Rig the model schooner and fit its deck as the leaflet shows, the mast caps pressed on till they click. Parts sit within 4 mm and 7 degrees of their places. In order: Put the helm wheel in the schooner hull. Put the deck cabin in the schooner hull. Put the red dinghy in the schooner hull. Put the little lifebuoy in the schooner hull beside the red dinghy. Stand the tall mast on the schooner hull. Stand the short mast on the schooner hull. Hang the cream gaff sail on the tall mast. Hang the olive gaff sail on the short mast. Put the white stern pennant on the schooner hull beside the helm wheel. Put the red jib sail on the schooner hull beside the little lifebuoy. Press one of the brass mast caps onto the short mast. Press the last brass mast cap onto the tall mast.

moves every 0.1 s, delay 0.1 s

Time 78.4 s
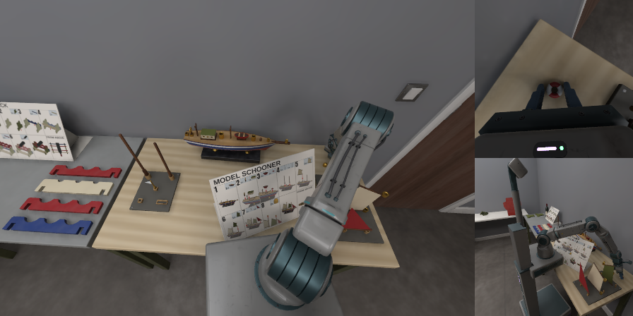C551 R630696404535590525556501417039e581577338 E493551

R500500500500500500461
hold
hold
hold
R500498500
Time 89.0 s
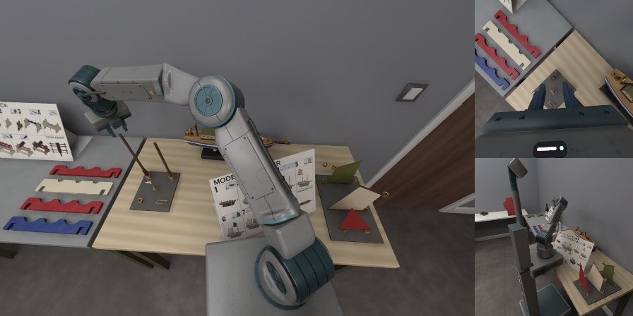C551 R389613371474594523570502572033e487555329 E493551

hold
hold
R498506502
R496513503
R495519504
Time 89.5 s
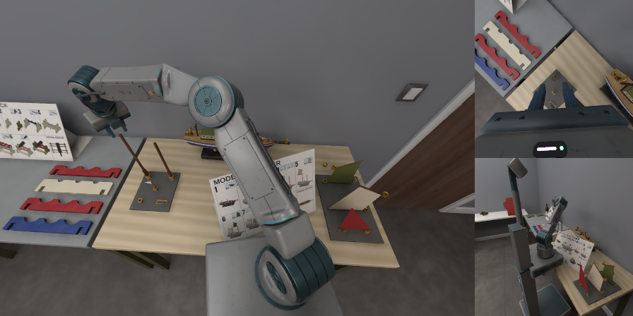C551 R388615372474594523570502572033e486556330 E493551

R494520504
R494519504
R495518504
R497515504500501500500
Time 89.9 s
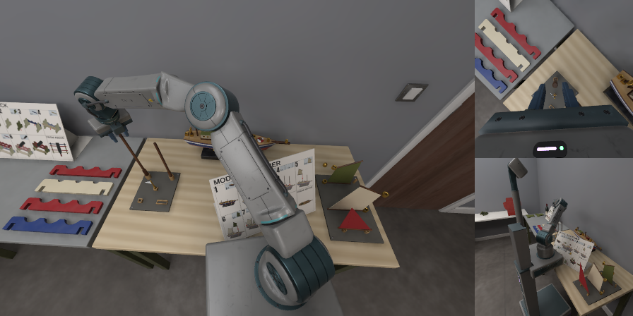C551 R386623373474594523570502572033e483561331 E493551

R498511503
R499506501
hold
hold
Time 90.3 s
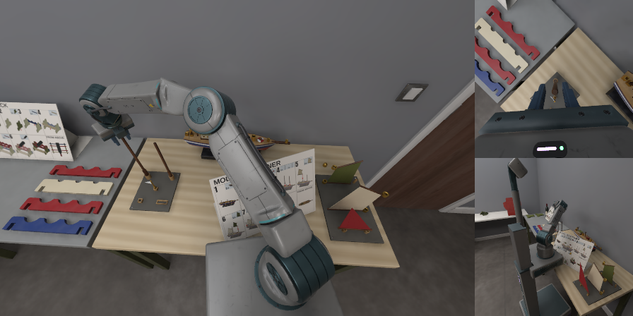C551 R385628374474594523570502571033e482563332 E493551

R500499500500500500485
hold
hold
hold
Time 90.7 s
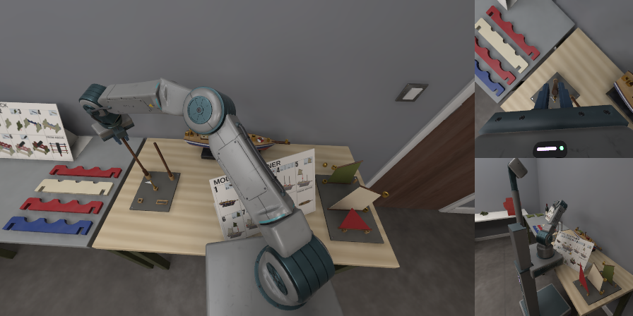C551 R385627375474594523570502571018e482563332 E493551

R500500500500500500482
hold
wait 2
R501499500
R501495500
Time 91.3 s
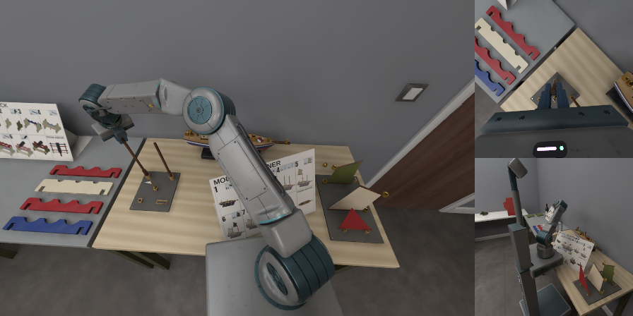C551 R385627375474594523570502571010e482563332 E493551

R500490500
R500484499
R500480499
R500479500
